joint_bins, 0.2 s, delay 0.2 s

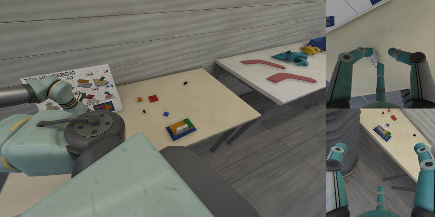R joints 47 58 -22 118 -90 100 -157, 384 -188 275, -4 82 -56, 100 3 -2, 142, tips 0 -82 147, 71 41 147, -71 41 147. L joints 74 147 -101 129 -119 77 -50, -11 574 91, -1 9 -100, 98 -20 -3, 38, tips 0 27 146, 23 -13 146, -24 -14 147. Torso joints 283. Base. Camera 72 58 576, 44 49 -75, 75 -67 0

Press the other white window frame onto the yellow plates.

127 128 128 128 128 128 128 255 128 128 128 128 128 128 128 128 128 110 127 115 122 149 98 112 68 128 128 128 128 128 128 128 128 128 129 128 128 128
